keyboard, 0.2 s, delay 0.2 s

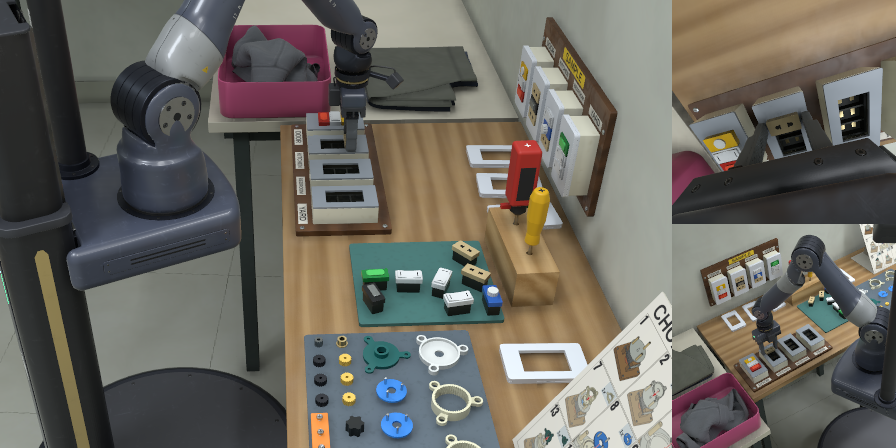R 44 878 1545, -1 100 0, 6 0 -100, 51. Base. Camera 943, 1 58 82, 100 -2 0

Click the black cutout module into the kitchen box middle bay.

> d2 r4 s32 q1
